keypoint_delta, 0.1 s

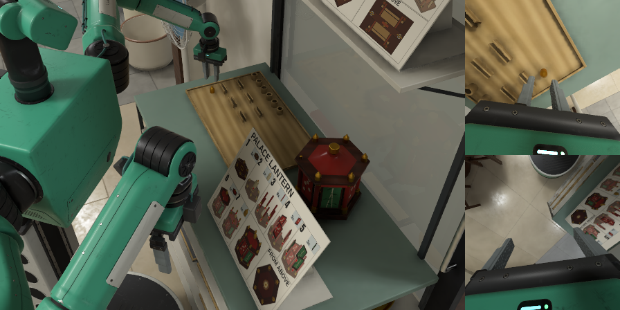R -110 755 562, 0 100 0, 31 0 95, 110. L -99 1140 1580, 1 100 -1, -91 1 42, 30. Base. Camera 2064, -1 70 72, 100 2 0

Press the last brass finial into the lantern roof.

R500501500 L499518504499501502499501502 B500500500
